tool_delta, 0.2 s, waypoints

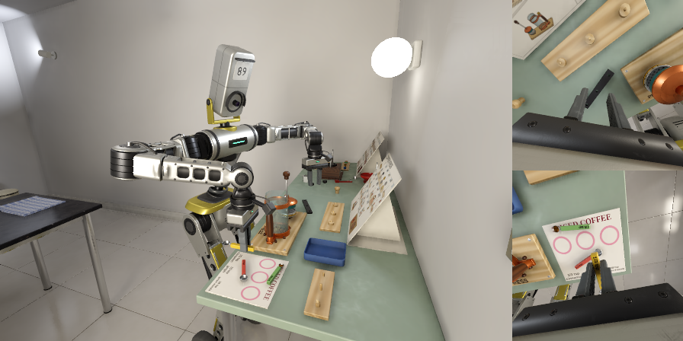R -48 388 639, -1 100 1, -36 1 -93, 11. L 257 372 1131, 0 100 0, -94 0 -33, 35. Base. Camera 1314, -1 26 97, 100 5 0

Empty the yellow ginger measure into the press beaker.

R497531551500500518497 L500500499 B500500500
